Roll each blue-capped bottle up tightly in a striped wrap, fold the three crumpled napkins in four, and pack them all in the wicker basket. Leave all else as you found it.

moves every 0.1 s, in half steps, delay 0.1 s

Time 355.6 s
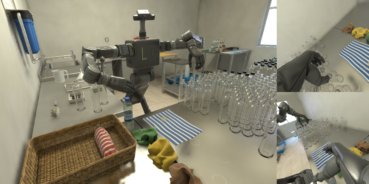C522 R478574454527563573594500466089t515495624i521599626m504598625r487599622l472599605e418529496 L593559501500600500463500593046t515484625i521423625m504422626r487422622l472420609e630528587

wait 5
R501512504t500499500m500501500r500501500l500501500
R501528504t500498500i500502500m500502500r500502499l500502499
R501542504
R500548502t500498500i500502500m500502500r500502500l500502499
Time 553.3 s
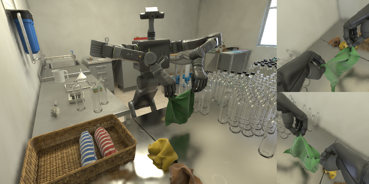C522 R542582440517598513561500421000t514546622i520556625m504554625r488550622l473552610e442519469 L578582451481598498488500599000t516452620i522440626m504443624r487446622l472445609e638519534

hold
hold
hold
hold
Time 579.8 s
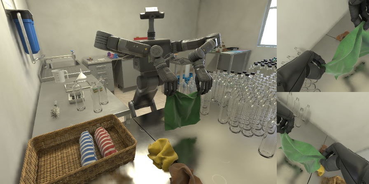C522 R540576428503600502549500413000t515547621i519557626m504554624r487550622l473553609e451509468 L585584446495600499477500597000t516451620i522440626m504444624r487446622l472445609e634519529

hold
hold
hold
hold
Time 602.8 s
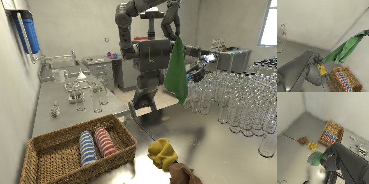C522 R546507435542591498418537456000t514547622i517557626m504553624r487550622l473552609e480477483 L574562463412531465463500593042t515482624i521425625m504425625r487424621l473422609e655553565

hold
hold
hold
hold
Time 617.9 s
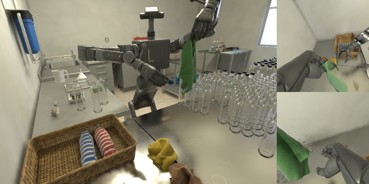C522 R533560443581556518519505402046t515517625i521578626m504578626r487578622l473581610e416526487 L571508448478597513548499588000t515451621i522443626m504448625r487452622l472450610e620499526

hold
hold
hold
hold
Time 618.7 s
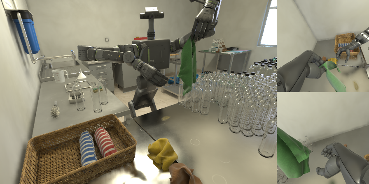C522 R533560443581556518519505402046t515517625i521578626m504578626r487578622l473581610e416526487 L571508448478597513548499588000t515451621i522443626m504448625r487452622l472450610e620499526

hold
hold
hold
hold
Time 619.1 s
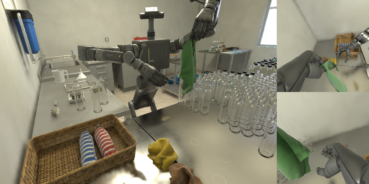C522 R533560443581556518519505402046t515517625i521578626m504578626r487578622l473581610e416526487 L571508448478597513548499588000t515451621i522443626m504448625r487452622l472450610e620499526

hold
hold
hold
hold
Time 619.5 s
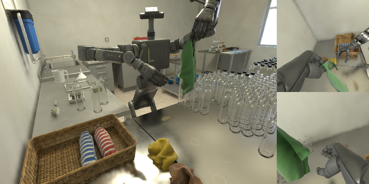C522 R533560443581556518519505402046t515517625i521578626m504578626r487578622l473581610e416526487 L571508448478597513548499588000t515451621i522443626m504448625r487452622l472450610e620499526

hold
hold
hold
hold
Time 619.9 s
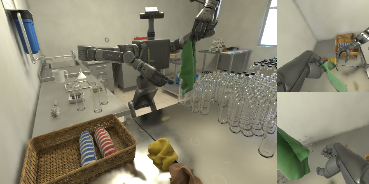C522 R533560443581556518519505402046t515517625i521578626m504578626r487578622l473581610e416526487 L571508448478597513548499588000t515451621i522443626m504448625r487452622l472450610e620499526

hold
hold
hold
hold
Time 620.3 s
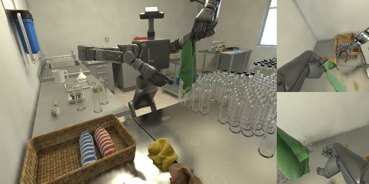C522 R533560443581556518519505402046t515517625i521578626m504578626r487578622l473581610e416526487 L571508448478597513548499588000t515451621i522443626m504448625r487452622l472450610e620499526

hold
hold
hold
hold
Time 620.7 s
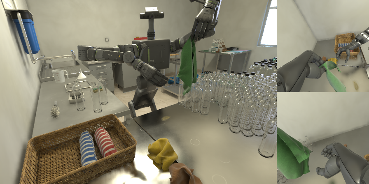C522 R533560443581556518519505402046t515517625i521578626m504578626r487578622l473581610e416526487 L571508448478597513548499588000t515451621i522443626m504448625r487452622l472450610e620499526

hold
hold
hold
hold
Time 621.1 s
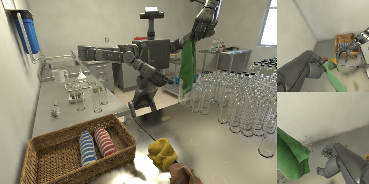C522 R533560443581556518519505402046t515517625i521578626m504578626r487578622l473581610e416526487 L571508448478597513548499588000t515451621i522443626m504448625r487452622l472450610e620499526

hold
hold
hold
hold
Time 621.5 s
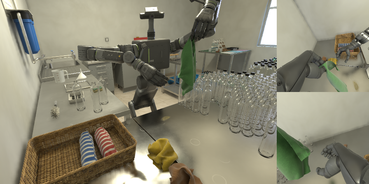C522 R533560443581556518519505402046t515517625i521578626m504578626r487578622l473581610e416526487 L571508448478597513548499588000t515451621i522443626m504448625r487452622l472450610e620499526

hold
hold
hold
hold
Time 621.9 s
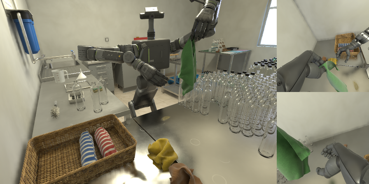C522 R533560443581556518519505402046t515517625i521578626m504578626r487578622l473581610e416526487 L571508448478597513548499588000t515451621i522443626m504448625r487452622l472450610e620499526

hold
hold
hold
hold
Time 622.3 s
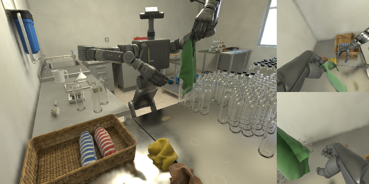C522 R533560443581556518519505402046t515517625i521578626m504578626r487578622l473581610e416526487 L571508448478597513548499588000t515451621i522443626m504448625r487452622l472450610e620499526

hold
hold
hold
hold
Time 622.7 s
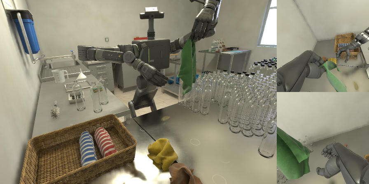C522 R533560443581556518519505402046t515517625i521578626m504578626r487578622l473581610e416526487 L571508448478597513548499588000t515451621i522443626m504448625r487452622l472450610e620499526

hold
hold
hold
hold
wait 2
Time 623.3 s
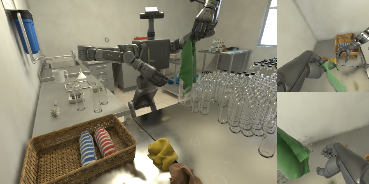C522 R533560443581556518519505402046t515517625i521578626m504578626r487578622l473581610e416526487 L571508448478597513548499588000t515451621i522443626m504448625r487452622l472450610e620499526

L501498506500496502500
L501498506501490504500
L502498508503484504500e511490512
L502498508505478503500
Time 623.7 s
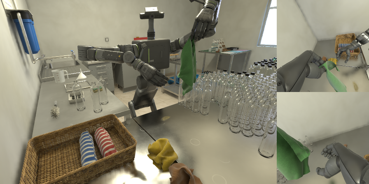C522 R533560443581556518519505402046t515517625i521578626m504578626r487578622l473581610e416526487 L570508449476596512545500589000t515451621i522443626m504448625r487452622l472450610e620499527

L502496510505474505500
L502498510507472505500
L502496510507470507500
L502498510507470505500
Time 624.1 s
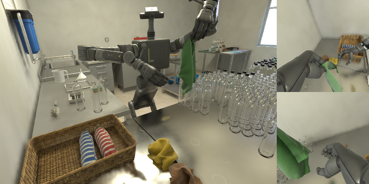C522 R533560443581556518519505402046t515517625i521578626m504578626r487578622l473581610e416526487 L570508450471595512530497595000t515451621i522443626m504448625r487452622l472450610e623497530

L502496510505470505500
L502496510505470505500
L500496510507470507500
L502498510507470507500
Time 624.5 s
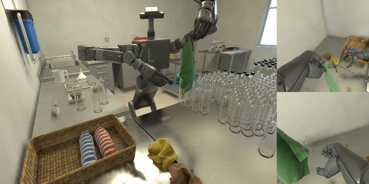C522 R533560443581556518519505402046t515517625i521578626m504578626r487578622l473581610e416526487 L570508451466593509509493599000t515451621i522443626m504449625r487452622l472450610e625495533

L502498510507470505500e499480515
L502498510507470505500e497478515
L500496510507470505500
L500496510507470505500i498520492
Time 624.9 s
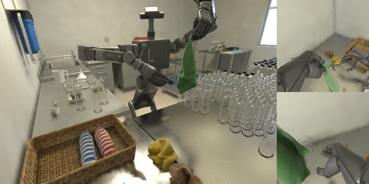C522 R533560443581556518519505402046t515517625i521578626m504578626r487578622l473581610e416526487 L570508452460591506488488599000t515451621i522443626m504449625r487452622l472450610e625491536

L500496510507470507500
L502498510507472507500
L502500510507470505500m501507496
L502498510505470505500
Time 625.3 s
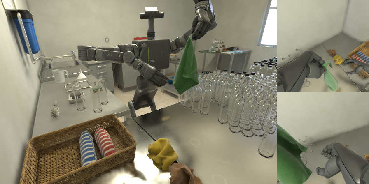C522 R533560443581556518519505402046t515517625i521578626m504578626r487578622l473581610e416526487 L570507453455589502469482593000t516451621i522443626m504449625r487452622l472450610e625489538

L500496510505470505500
L500498510507472505500
L500496510507470505500e485478507
L500498510507470505500e485480507
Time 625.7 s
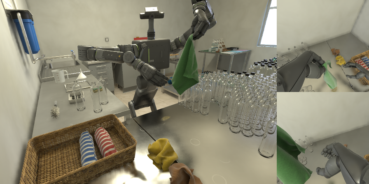C522 R533560443581556518519505402046t515517625i521578626m504578626r487578622l473581610e416526487 L570507454452588497451477584000t516451621i522443626m504449625r487452622l472450610e623486539

L500496510507470507500e485482507
Re504494499 L500498510507470507500
L502496510507470505500
L500498510507470505500
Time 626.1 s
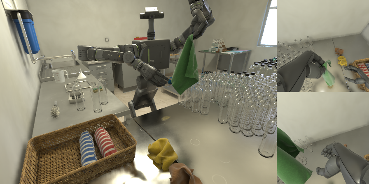C522 R533560443581556518519505402046t515517625i521578626m504578626r487578622l473581610e416525487 L569507455450586491436470571000t516451621i522443627m505449625r487452622l472450610e621482541

L500498510507470505500
L500498510507472507500
L500496510505474505500
L500498510505476505500
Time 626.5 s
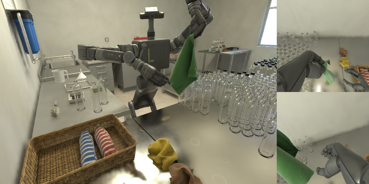C522 R533560443581556518519505402046t515517625i521578626m504578626r487578622l473581610e416525487 L569507456450585485424465555000t516451621i522443627m505449625r487452622l472450610e618480541

L500498508505480503500
L501498506503486504500
L501496506502492502500
hold
